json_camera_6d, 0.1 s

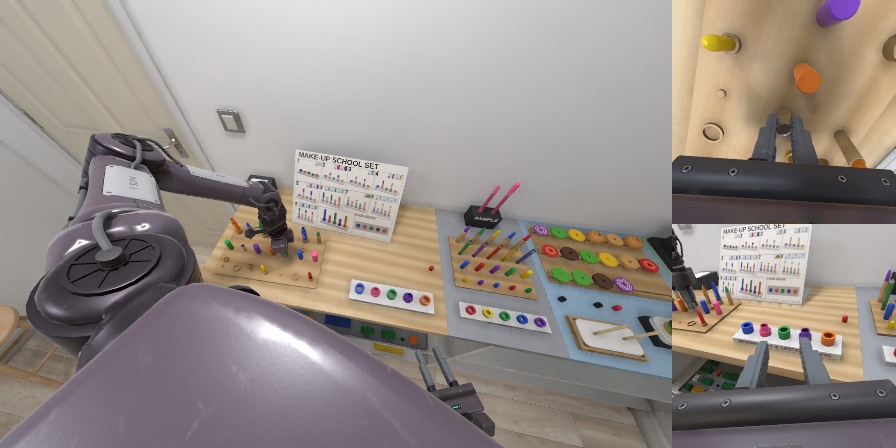R 225 318 545, -17 -63 76, 99 -13 10, 33. L -190 103 836, 1 61 79, -13 -78 61, 15. Base. Head 34 53. Camera 770, 0 -60 -80
{"right": {"position": [0.225, 0.318, 0.545], "rotation": [-0.037, -0.763, -0.645, 0.985, -0.135, 0.103], "gripper": 0.033}, "left": {"position": [-0.190, 0.103, 0.836], "rotation": [-0.992, 0.104, -0.070, -0.125, -0.784, 0.608], "gripper": 0.015}, "base": [0.000, 0.000, 0.000], "head": [0.587, 0.921]}

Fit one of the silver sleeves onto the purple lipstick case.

{"right": {"position": [0.224, 0.318, 0.545], "rotation": [-0.037, -0.763, -0.645, 0.985, -0.135, 0.103], "gripper": 0.033}, "left": {"position": [-0.190, 0.103, 0.835], "rotation": [-0.992, 0.104, -0.069, -0.125, -0.785, 0.607], "gripper": 0.000}, "base": [0.000, 0.000, 0.000], "head": [0.587, 0.921]}
